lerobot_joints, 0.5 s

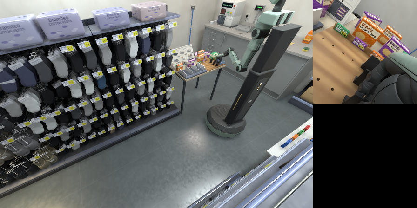R joints 16 -1 111 14 -76 -22, 554 -66 872, 0 0 -100, 99 12 0, 2, tips 20 44 149, 31 64 151, 9 65 150, -14 48 80. Torso joints 712. Base. Camera -870 1411 1900, 67 -20 -71, -35 -93 -6
{"j1.pos": 15.8, "j2.pos": -0.5, "j3.pos": 110.6, "j4.pos": 13.9, "j5.pos": -75.7, "j6.pos": -21.9, "grip.pos": 1, "thumb_x.pos": 19.7, "thumb_y.pos": 43.9, "thumb_z.pos": 148.9, "index_x.pos": 31.0, "index_y.pos": 63.9, "index_z.pos": 150.7, "middle_x.pos": 8.6, "middle_y.pos": 65.3, "middle_z.pos": 150.0, "ring_x.pos": -13.7, "ring_y.pos": 48.2, "ring_z.pos": 79.8, "t1.pos": 712.3, "forward.pos": 0.0, "left.pos": 0.0, "turn_left.pos": 0.0}

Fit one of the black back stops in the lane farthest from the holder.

{"j1.pos": 14.3, "j2.pos": 0.6, "j3.pos": 114.6, "j4.pos": 12.8, "j5.pos": -80.3, "j6.pos": -19.4, "grip.pos": 0, "thumb_x.pos": 22.7, "thumb_y.pos": 69.5, "thumb_z.pos": 138.9, "index_x.pos": 28.1, "index_y.pos": 50.8, "index_z.pos": 145.3, "middle_x.pos": 6.9, "middle_y.pos": 54.6, "middle_z.pos": 143.8, "ring_x.pos": -13.7, "ring_y.pos": 48.3, "ring_z.pos": 73.7, "t1.pos": 712.3, "forward.pos": 0.0, "left.pos": 0.0, "turn_left.pos": 0.0}
